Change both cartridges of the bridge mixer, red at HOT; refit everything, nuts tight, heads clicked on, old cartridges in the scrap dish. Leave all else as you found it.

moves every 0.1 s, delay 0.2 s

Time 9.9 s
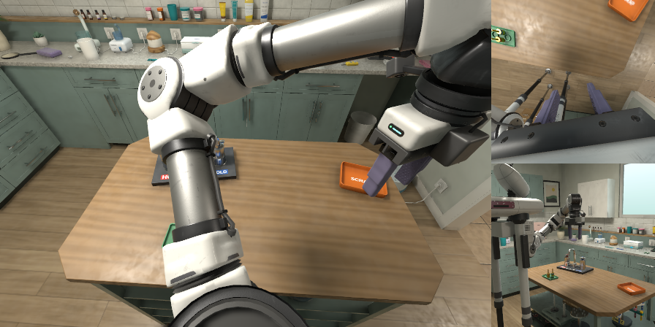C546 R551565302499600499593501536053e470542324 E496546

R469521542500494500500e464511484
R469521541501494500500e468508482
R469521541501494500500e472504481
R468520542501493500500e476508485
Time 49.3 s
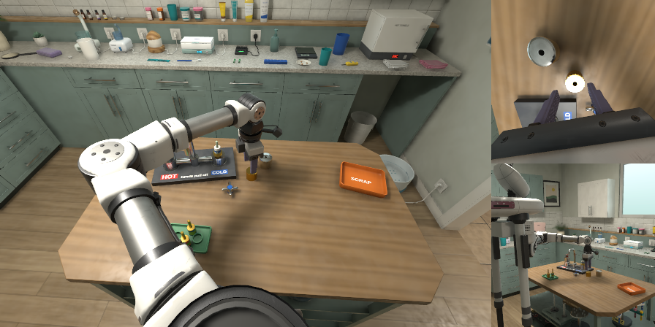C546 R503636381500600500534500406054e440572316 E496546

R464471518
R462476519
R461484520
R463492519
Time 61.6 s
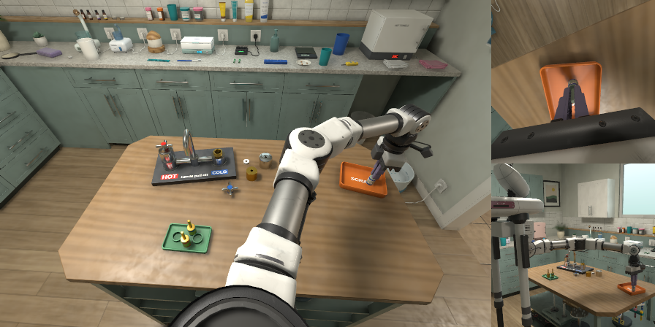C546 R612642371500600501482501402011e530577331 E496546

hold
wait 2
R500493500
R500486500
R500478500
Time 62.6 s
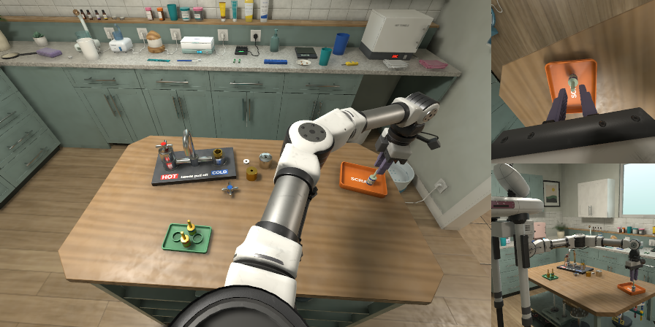C546 R612632370500600501480501402026e530573331 E496546

R455486485500512500500
R450491484499512500500
R448494483499512500500e442497504
R448497483500512500500
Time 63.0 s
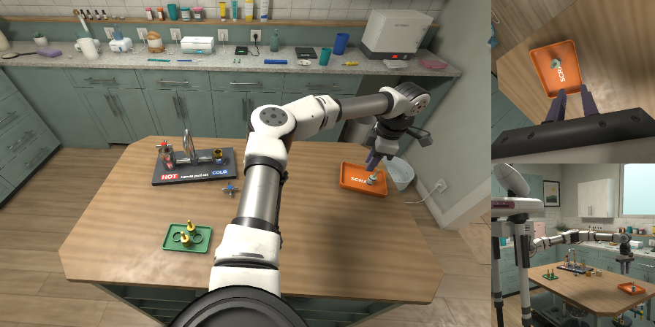C546 R596624365500600501464501407027e512567335 E496546

R448498483500511500500
R448499483499511501500
R448500483499512501500
R449501483499512500500
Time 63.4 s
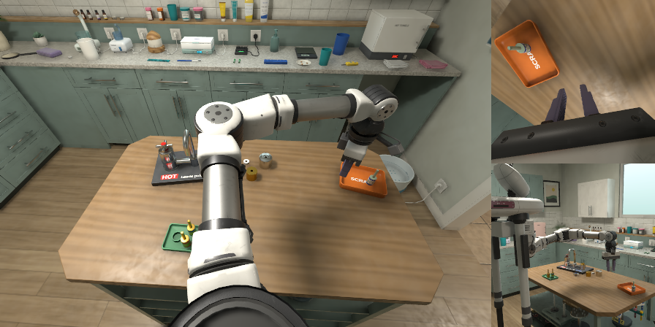C546 R573623359501600501449501414027e487565335 E496546

R448502484500511500500
R448502484500512500500e451505480
R449502483499512500500
R449503483499511501500
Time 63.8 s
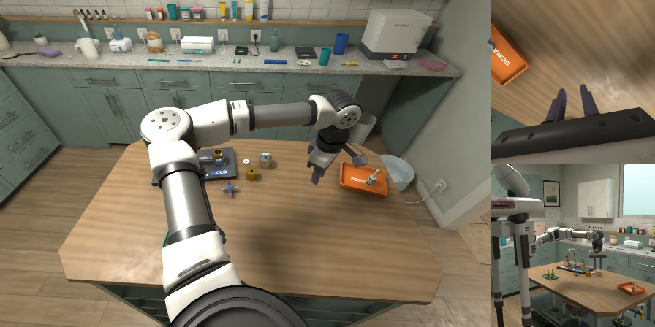C546 R551623352500600501435501424027e464564329 E496546

R449503484500511501500
R449503484500512500500
R449504484500512500500
R449505484500511501500e460509460
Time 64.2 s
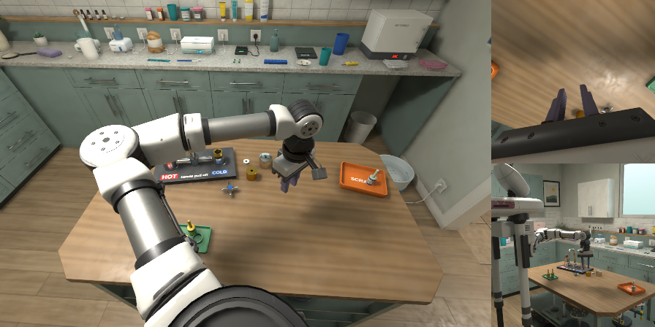C546 R528624345500600501422501437027e443566317 E496546

R449504484500511501500
R449504484500512501500
R449504484500512501500
R449505484500511500500
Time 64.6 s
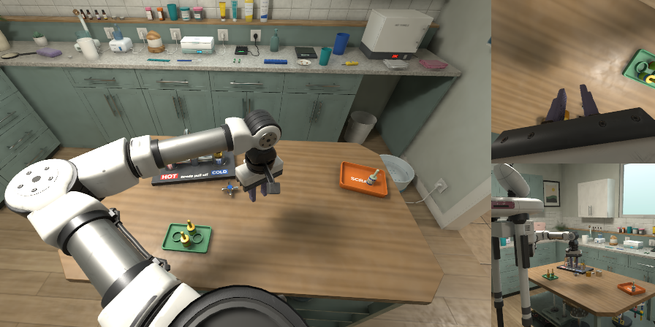C546 R506626338500600501413501451027e425569300 E496546

R449505484500511500500
R449505484500512501500
R450505484500512501500e485510446
R455505485500511501500e490511452
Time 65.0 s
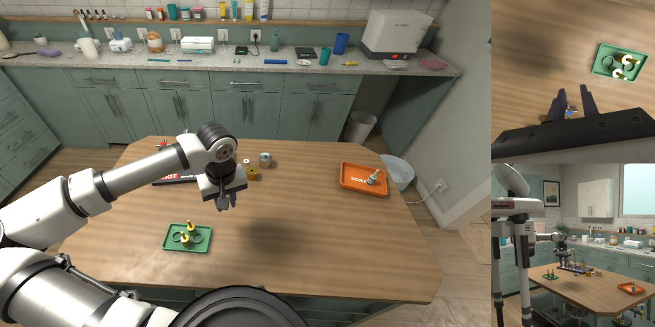C546 R484628331501600501406501467027e413573276 E496546

R461505488499511501500
R471504491499512501500
R481502494500511501500
R491501497500507500500
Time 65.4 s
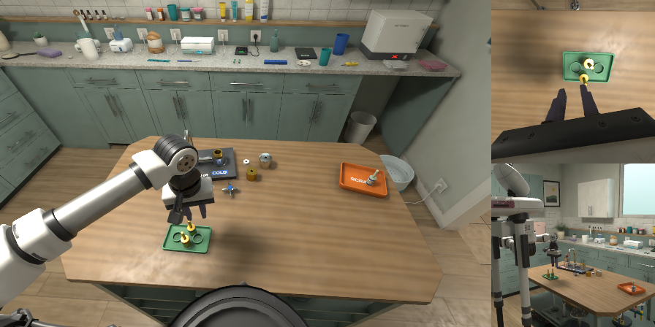C546 R467630326501600500402501482027e408577256 E496546

hold
hold
R500500501
hold
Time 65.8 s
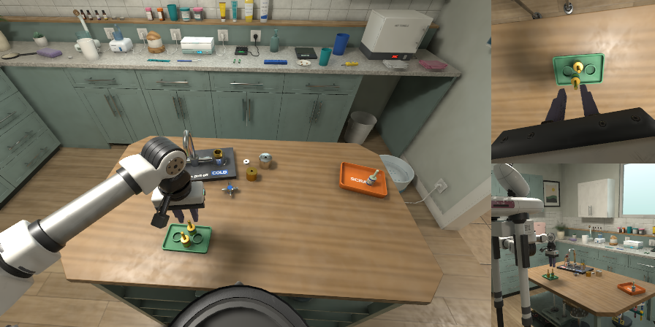C546 R461631324501600500400501493027e407578250 E496546

hold
hold
R498506501
R495512502
R496519501
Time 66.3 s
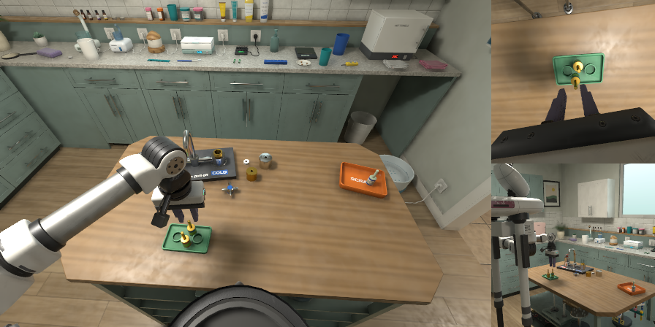C546 R461631325500600500400500492027e407578250 E496546

R499523501
R501520500
R501514500
R500507500
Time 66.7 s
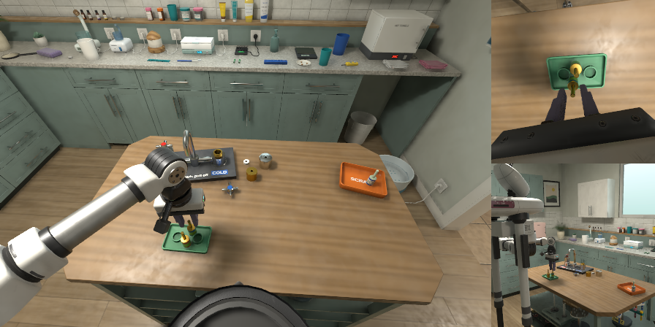C546 R460638325500600500400500492027e407581250 E496546

hold
hold
R500500500500500500473
hold
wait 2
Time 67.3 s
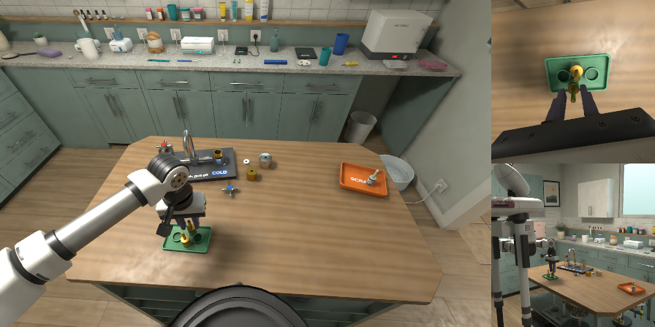C546 R460642325500600500400500492027e407583250 E496546

hold
hold
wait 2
R500491500
R500481501500499500500
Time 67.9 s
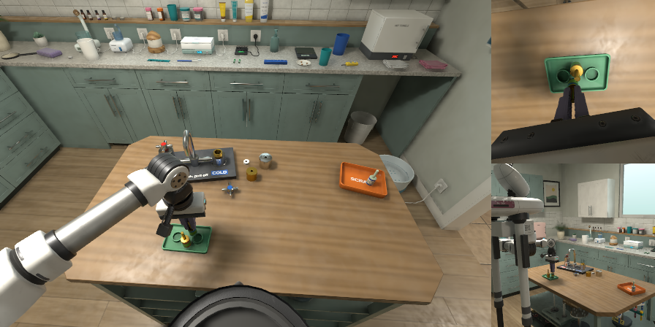C546 R460642325501600500400500492007e407583250 E496546

R501472509500494500500
R503467519500488500500
R506469532500486500500
R509475542500486500500
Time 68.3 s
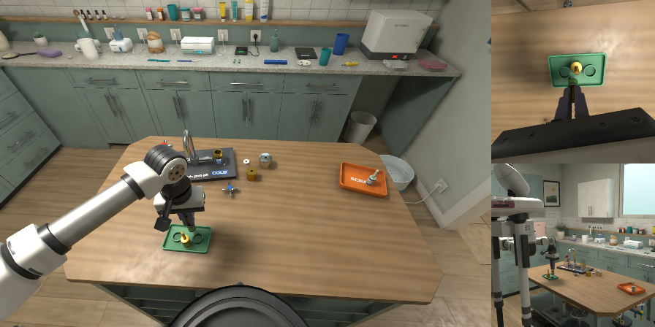C546 R460637326500600500400500491007e407579251 E496546

R510481548500485500500e510491548
R509485550500485500500
R510489551500486500500
R510491552501486500500
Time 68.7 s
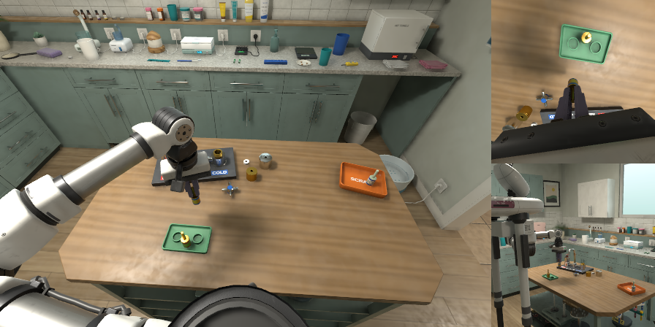C546 R464624343500600500405500467007e410573269 E496546

R510493552501485500500
R510495552501485500500
R510498553501486500500
R509500552500486500500
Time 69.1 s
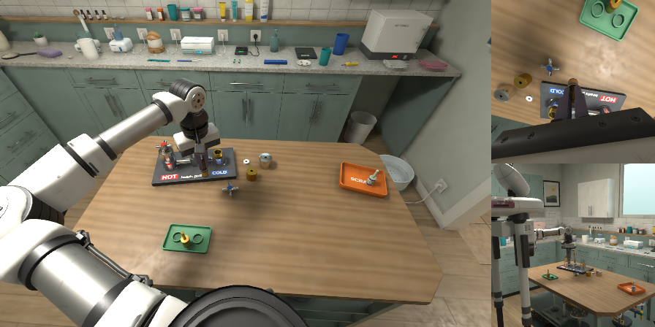C546 R469619365500600500415500448007e418569289 E496546

R508502547500485501500
R507504541501485501500
R505505529501486500500
R503507518501487500500
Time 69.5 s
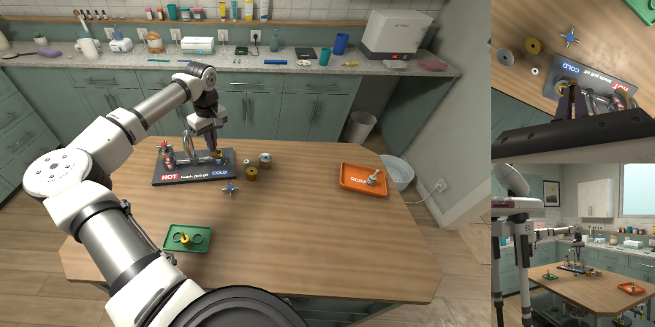C546 R473619387500600499428500430007e431568306 E496546

R500505508501491500500
hold
hold
R500500500
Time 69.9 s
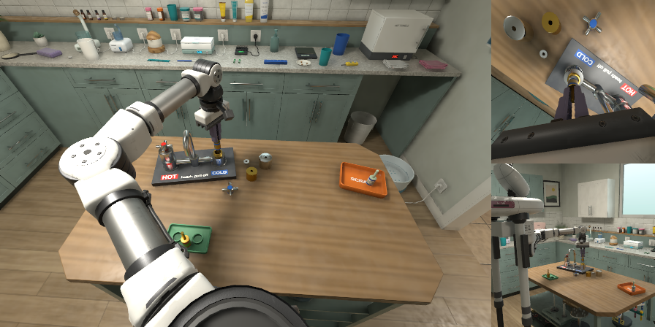C546 R475621396500600500442500418007e437568312 E496546

R500501500
R500505500
R500509500
R500512500
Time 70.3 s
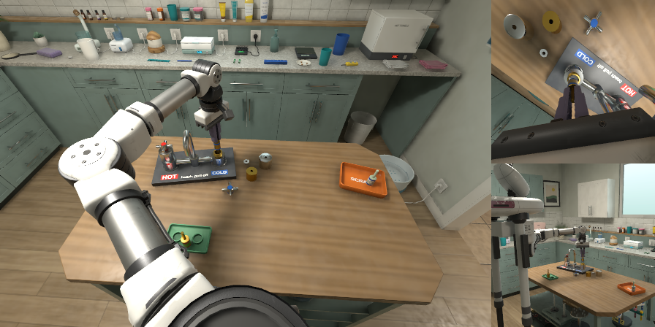C546 R475621396500600501443501418007e437569312 E496546

R500513500
R500514500
R501515500
R501515500
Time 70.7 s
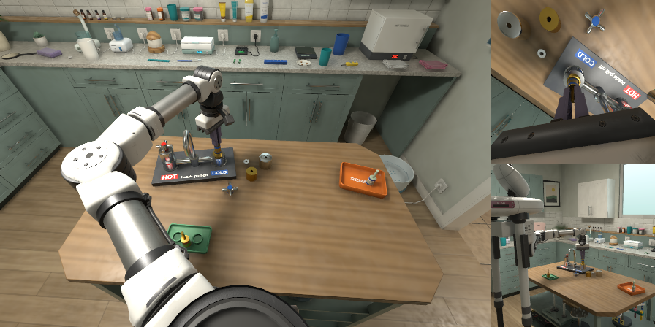C546 R475626396500600501442501418007e436571312 E496546

R501515501
R500513500
R500513500
R500514500
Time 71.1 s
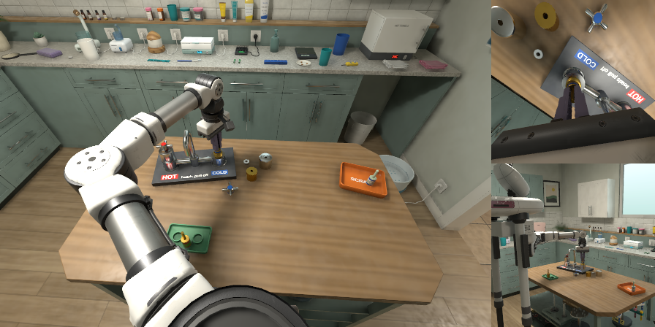C546 R475630396500600501443500418007e436573313 E496546

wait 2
R500507500
R500502500499500500519
R500501500
hold
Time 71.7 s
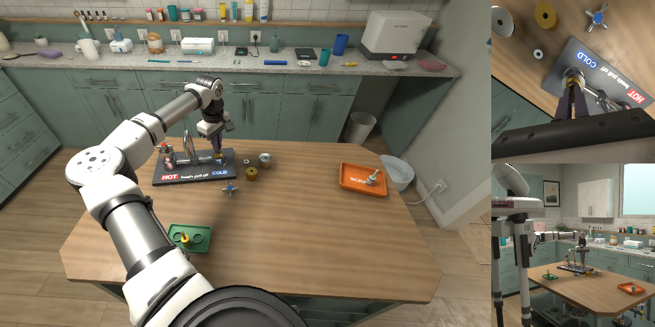C546 R475630396500600501442501418007e436573313 E496546

hold
hold
R500500500
Re500503500
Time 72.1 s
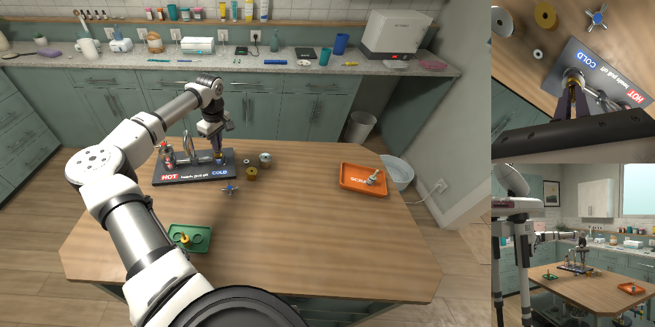C546 R475630396500600500442500418017e436573312 E496546

hold
hold
R500499501
hold
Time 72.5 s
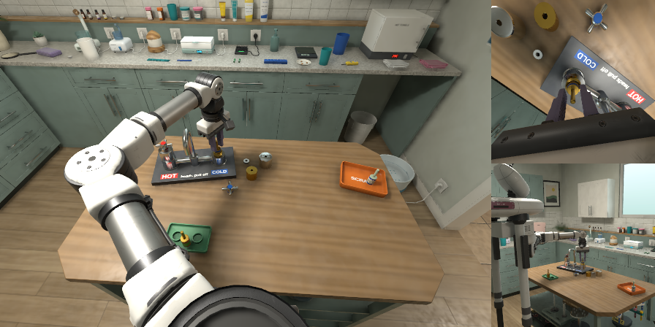C546 R475629396500600500442500418026e436573312 E496546

R500499500
R500493500
R500485500
R500477500
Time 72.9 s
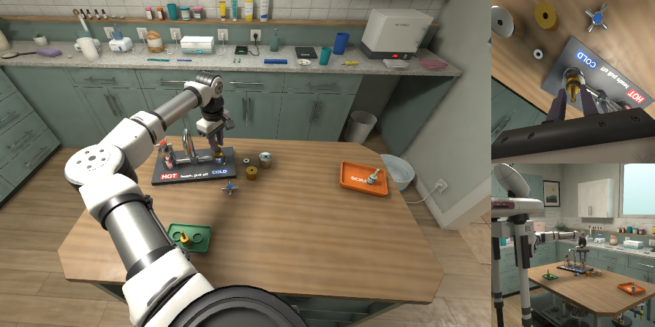C546 R475629396500600500442500418026e436573312 E496546

R501473500500499500512
R508479501500493500500
R517490502500486500500
R528508504499482500500
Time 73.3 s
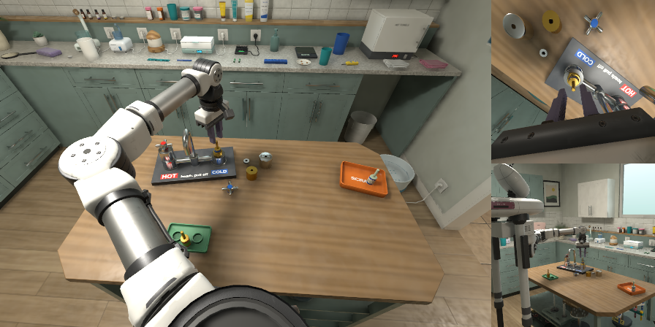C546 R475619396500600501444500417026e437568312 E496546

R537523505499481499500
R541534506500481499500
R538539505500482500500
R531541504500482500500
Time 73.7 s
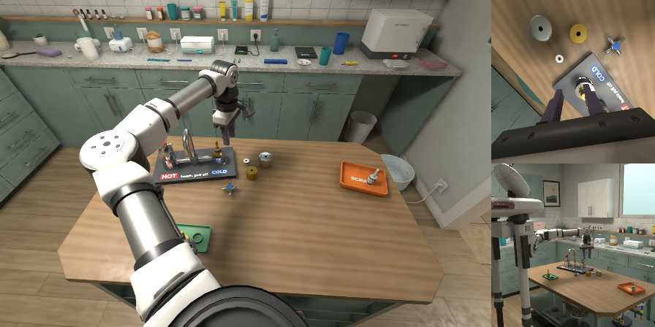C546 R489624398500600500468500405038e442568317 E496546

R523539503500482500500
R513530502500482500500
R506520501500483499500
R502510500500489499500
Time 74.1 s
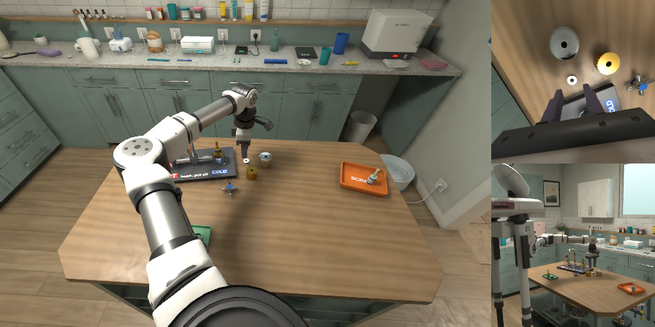C546 R500639399499600500491500400038e449576323 E496546

hold
R500500500
hold
hold
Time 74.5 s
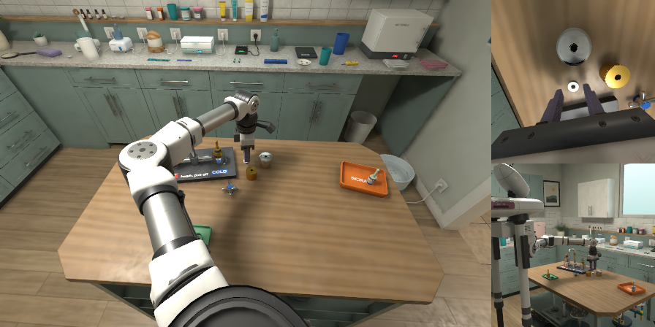C546 R501645399500600500508500400038e450579323 E496546

R500507500
R500514500
R500516500
R500513500
R500508500
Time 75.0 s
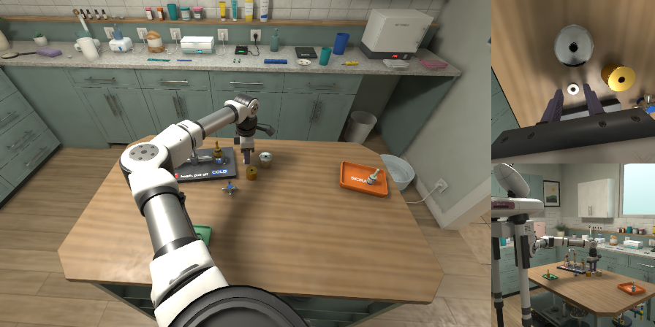C546 R501648399500600500508500400038e451580323 E496546

hold
hold
R500500500500500500480
hold
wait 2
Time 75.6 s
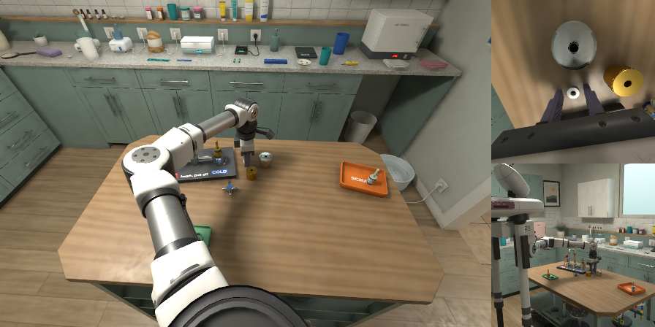C546 R501651399500600500508500400038e451582323 E496546

hold
hold
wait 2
R499494500e498500498
R499486500e499496500
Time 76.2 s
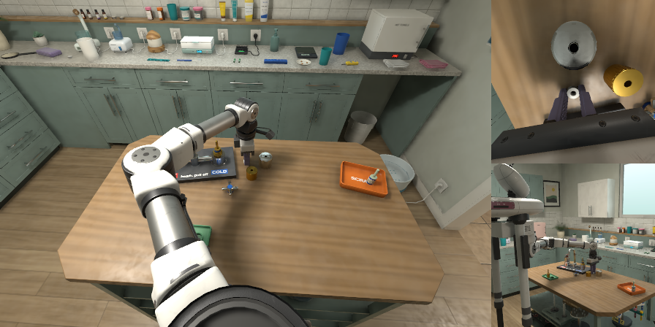C546 R501651399500600500508500400022e451582323 E496546

R498472500500497501500e496486499
R495460499500494501500
R487451499500493500500
R480451497500493500500
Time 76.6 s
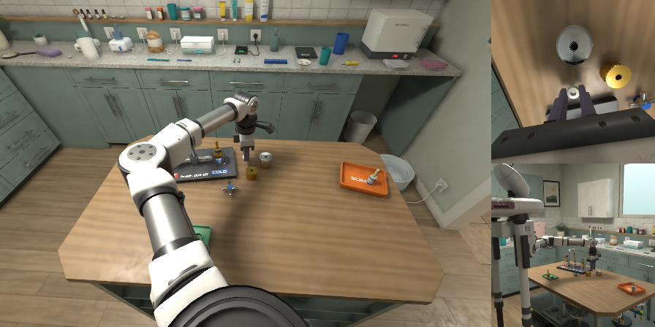C546 R501643399500600500511500401022e450580323 E496546

R470455496500493500500
R463462495500493500500
R459472494500493500500
R461483494499493500500
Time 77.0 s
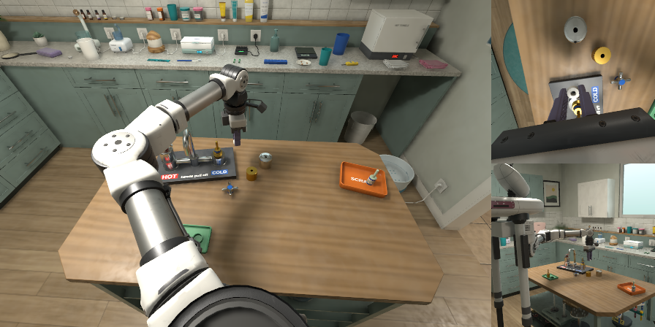C546 R491623398500600501521501402022e445570319 E496546

R471496496499493500500
R482503498500494500500
R492504500500496500500
R497502500
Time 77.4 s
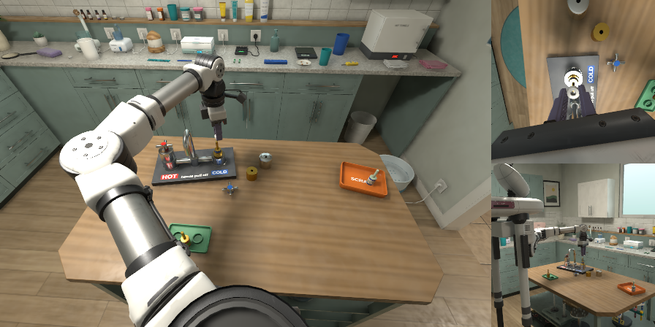C546 R476618396500600500531500405022e438566313 E496546

hold
hold
R501505500
R502509501
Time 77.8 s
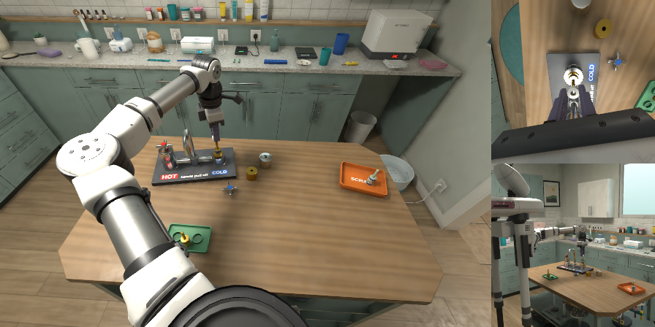C546 R475618396500600500533500406022e437566312 E496546

R501512501
R501513500
R500516499
R500517500
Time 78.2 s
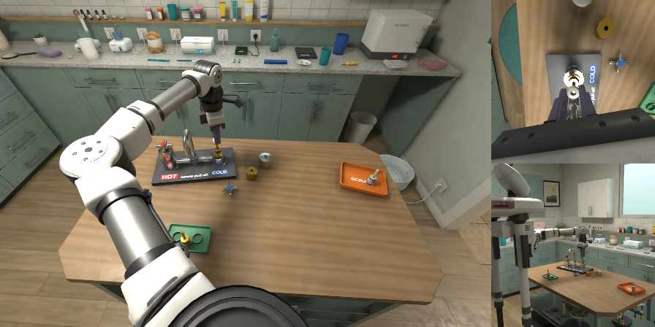C546 R475622396500600500533500406022e437568313 E496546

R500515500
R501512500
R500508500
R500504500
